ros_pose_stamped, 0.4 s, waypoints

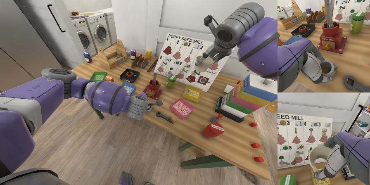R 638 -153 253, 25 23 -94, 69 -73 0, 70, tips 15 6 124, 23 93 125, 6 89 125, -11 43 56. L 439 67 34, 19 -32 -93, -85 -52 0, 27, tips 15 -16 124, 15 -72 126, 6 -44 64, -10 -42 57. Base. Head 18 49. Camera 137 24 502, 62 21 -76, 31 -95 0
right_pose: {position: {x: 0.6375, y: -0.1532, z: 0.2527}, orientation: {x: -0.915, y: -0.364, z: -0.163, w: 0.062}}
right_gripper: {position: 0.0702}
right_thumb: {thumb_x: 0.0151, thumb_y: 0.0056, thumb_z: 0.1238}
right_index: {index_x: 0.0231, index_y: 0.0929, index_z: 0.1252}
right_middle: {middle_x: 0.0059, middle_y: 0.0887, middle_z: 0.1246}
right_ring: {ring_x: -0.0108, ring_y: 0.0431, ring_z: 0.0556}
left_pose: {position: {x: 0.4391, y: 0.0671, z: 0.0344}, orientation: {x: 0.856, y: -0.481, z: 0.164, w: 0.094}}
left_gripper: {position: 0.0273}
left_thumb: {thumb_x: 0.0153, thumb_y: -0.0159, thumb_z: 0.1244}
left_index: {index_x: 0.0150, index_y: -0.0722, index_z: 0.1256}
left_middle: {middle_x: 0.0064, middle_y: -0.0441, middle_z: 0.0639}
left_ring: {ring_x: -0.0097, ring_y: -0.0416, ring_z: 0.0570}
base: {forward: 0.0000, left: 0.0000, turn_left: 0.000}
head: {pan: 0.320, tilt: 0.861}

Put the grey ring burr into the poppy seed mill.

right_pose: {position: {x: 0.6372, y: -0.1535, z: 0.2531}, orientation: {x: -0.915, y: -0.364, z: -0.163, w: 0.062}}
right_gripper: {position: 0.0558}
right_thumb: {thumb_x: 0.0161, thumb_y: 0.0346, thumb_z: 0.1218}
right_index: {index_x: 0.0223, index_y: 0.0747, index_z: 0.1261}
right_middle: {middle_x: 0.0069, middle_y: 0.0747, middle_z: 0.1226}
right_ring: {ring_x: -0.0108, ring_y: 0.0431, ring_z: 0.0555}
left_pose: {position: {x: 0.4526, y: 0.0711, z: 0.0960}, orientation: {x: 0.830, y: -0.524, z: 0.161, w: 0.104}}
left_gripper: {position: 0.0120}
left_thumb: {thumb_x: 0.0172, thumb_y: -0.0398, thumb_z: 0.1194}
left_index: {index_x: 0.0181, index_y: -0.0485, index_z: 0.1192}
left_middle: {middle_x: 0.0064, middle_y: -0.0447, middle_z: 0.0625}
left_ring: {ring_x: -0.0107, ring_y: -0.0431, ring_z: 0.0557}
base: {forward: 0.0000, left: -0.0001, turn_left: 0.000}
